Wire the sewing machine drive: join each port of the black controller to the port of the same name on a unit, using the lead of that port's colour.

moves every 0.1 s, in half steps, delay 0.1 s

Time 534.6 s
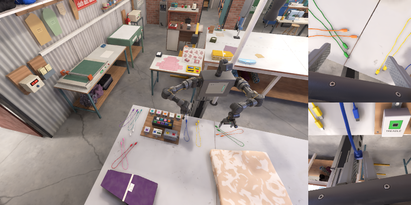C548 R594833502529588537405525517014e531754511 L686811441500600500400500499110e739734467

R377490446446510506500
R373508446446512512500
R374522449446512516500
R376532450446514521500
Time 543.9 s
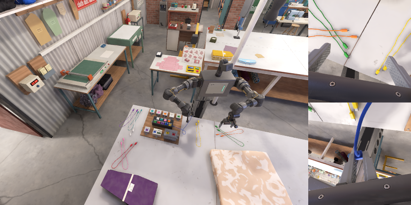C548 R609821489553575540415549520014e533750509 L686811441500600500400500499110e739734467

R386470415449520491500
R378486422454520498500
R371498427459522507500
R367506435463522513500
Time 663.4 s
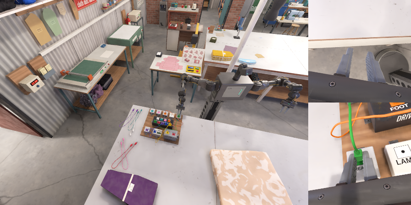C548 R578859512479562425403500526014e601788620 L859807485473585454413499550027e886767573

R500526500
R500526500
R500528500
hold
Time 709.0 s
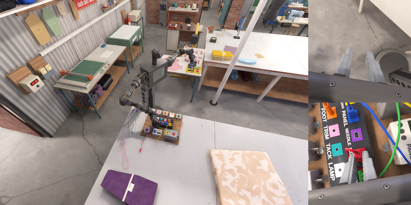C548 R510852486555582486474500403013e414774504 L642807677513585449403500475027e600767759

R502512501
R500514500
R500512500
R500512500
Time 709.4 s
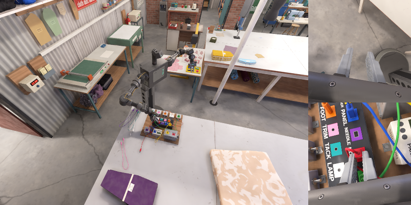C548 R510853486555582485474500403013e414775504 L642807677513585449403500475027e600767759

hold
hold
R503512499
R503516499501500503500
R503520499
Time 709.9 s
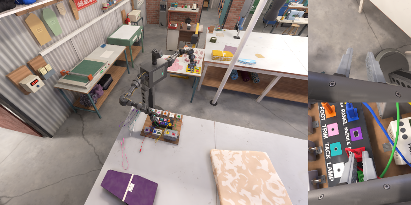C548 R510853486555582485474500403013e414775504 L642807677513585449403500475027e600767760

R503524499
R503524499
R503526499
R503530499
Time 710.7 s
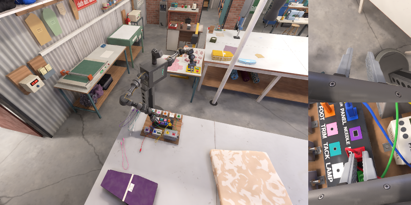C548 R510854486556581484474500404013e414776504 L642807678513585448403500475027e600767760

hold
R500544500
R500540500
R500534500
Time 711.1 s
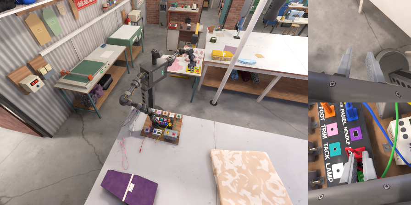C548 R510855486557581484474499404013e414776504 L642807678513585448403500475027e600767760

R503530499
R503524499
R503520499
R503514499
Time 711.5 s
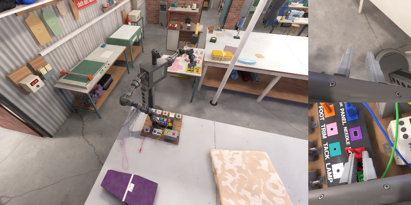C548 R510855486556582485474500404013e414776504 L642807678513585449403500475027e600767760

R502512501
hold
hold
hold
R500504500
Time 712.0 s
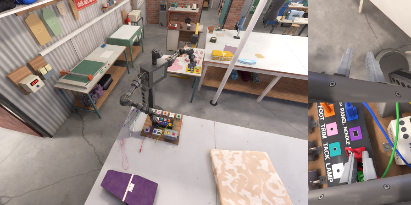C548 R510855486555582485474500403013e415776504 L642807677513585449403500475027e600767760

R500498500
R500496500
hold
hold
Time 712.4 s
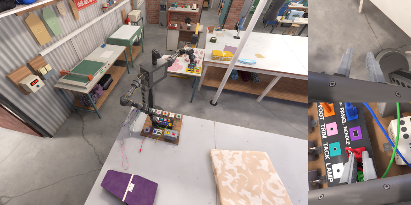C548 R510854486554583486474501403013e415775504 L642807677513585449403499475027e600767760

R500498500500500500514
R500496500501500503500
R492480503
R482456505
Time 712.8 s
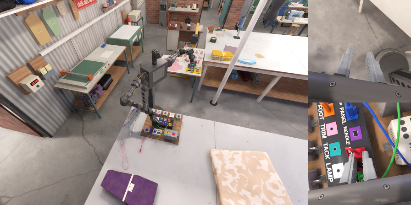C548 R511854486553584486474501403020e415775503 L642807677513585449403499475027e600767760

R474424508
R474398508
R480384504e472458511
R488386503e481462507
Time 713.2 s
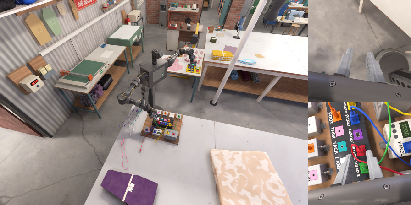C548 R506838487553584486474501403027e410770506 L642807677513585449403500475027e600767759

R493410501e491472505
R496438503e497482501
R497470501
R500488500
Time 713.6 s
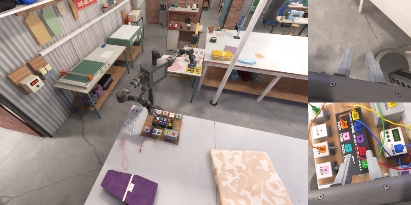C548 R504822487553584486474500403027e407765507 L642807677513585449403499475027e600767760

hold
hold
hold
B500500504
B500500515
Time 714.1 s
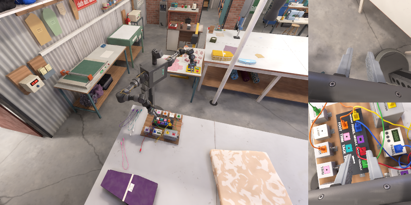C548 R505821487553584486474501403027e408764507 L642807677513585449403499475027e600767760

B500500531
R502500501 L501502503 B500500548
L502502505 B500500559
R505498503 B500500567
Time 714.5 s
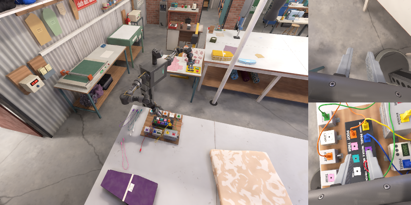C548 R521821490554584492484501401027e419764501 L638807693518585451406500465027e591767768

L498500504 B500500570
B500500569
B500500563
B500500553
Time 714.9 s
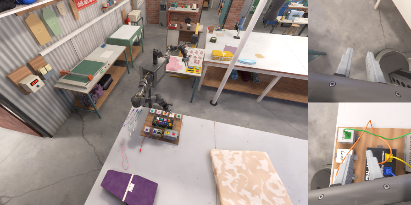C548 R553821500555584503505501400027e451764489 L626807723528585455415499447027e564767786

R498500499 L501500498 B500500539
B500500524
R496502498 L502500496 B501500508
R495502496 L500498496 B507500500
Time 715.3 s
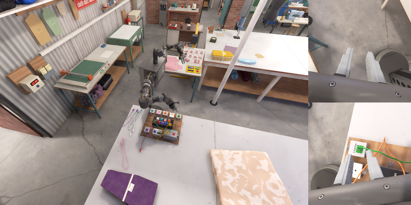C548 R568821507554584509515501401027e471764486 L617807736532585458421499438027e546767794

B517500499
R504502497 B527500500
L511504496 B537500500
B546500500
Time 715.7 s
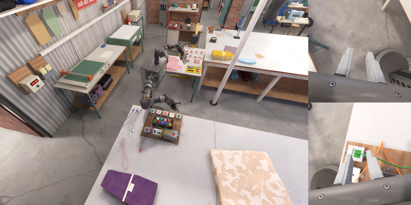C548 R574821503554584508515500401027e476764484 L624807732533585458421500438027e552767792

B552500500
B559500500
B564500500
B568500500
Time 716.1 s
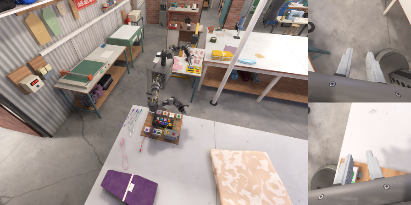C548 R596821495554584508515501401027e496764475 L646807723532585458421500438027e572767784

B570500500
B570500500
B568500500
B565500500
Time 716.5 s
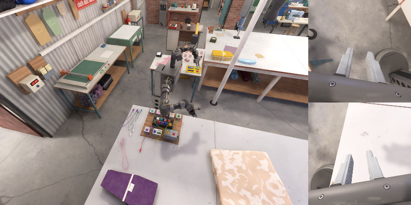C548 R624821483554584509515501401027e524764464 L675807712532585458421499438027e599767772

B562500500
B556500500
B550500500
B543500500
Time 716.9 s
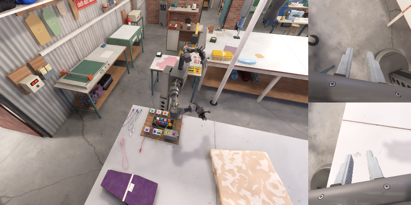C548 R647821474554584509515501401027e548764454 L698807702532585458421499439027e624767762

B534500500
B524500500
B513500500
B504500497
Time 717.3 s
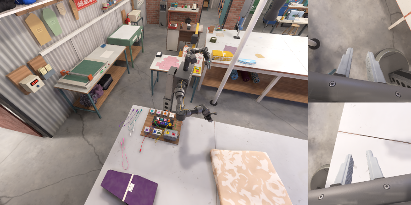C548 R660822468554584509515501401027e562764448 L711807697532585458421499439027e638767757

B500500484
B500500467
R497500496 L502500496 B500500455
B500500456
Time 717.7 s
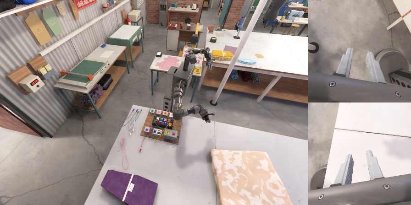C548 R650821465554584505508500400027e556764449 L715807690530585456417499444027e645767754

B500500471
hold
R501498507 L497500507
hold
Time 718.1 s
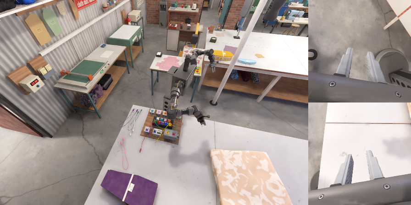C548 R640821459555584501501501400027e541764452 L721807679526585454414500450027e659767747

L501500503
hold
hold
hold
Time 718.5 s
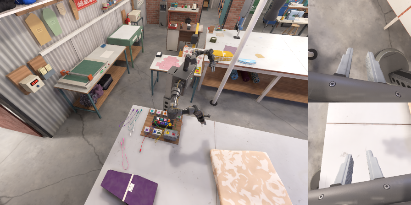C548 R641821460555584501502501400027e542764452 L721807680526585454414499449027e658767748

hold
hold
hold
hold
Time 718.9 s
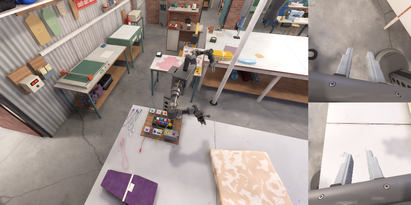C548 R641821460555584501502501400027e542764452 L721807680526585454414499449027e658767748

R478504494496496503500
R453508487495492506500
R417512478491488509500
R392516471489484510500
